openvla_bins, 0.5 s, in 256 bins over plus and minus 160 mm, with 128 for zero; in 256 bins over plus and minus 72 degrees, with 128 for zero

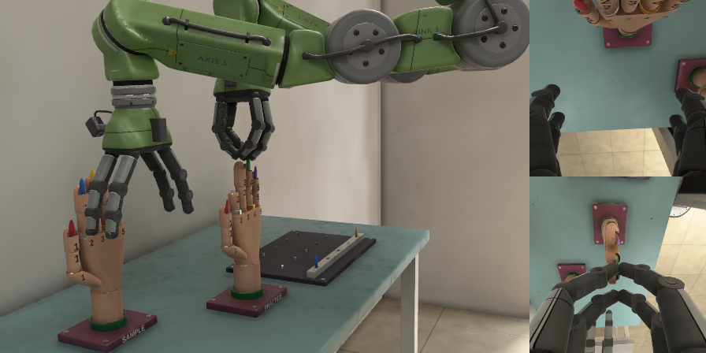R -36 -42 973, 2 100 -5, 91 -4 -41, 0, tips 19 -6 146, 18 8 146, -18 6 146, -18 -5 146. L -169 53 802, 4 99 16, 54 -16 83, 126, tips 18 74 147, 18 -74 147, -18 -74 147, -18 74 147. Base. Camera 1185, -3 -99 -16

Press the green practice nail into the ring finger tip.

127 131 128 128 128 128 0 128 128 128 128 128 128 128 128 128 128 128 128 128 128 128 128 128 128 255 128 128 128 128 128 128 128 128 128 128 128 128 128 128 128
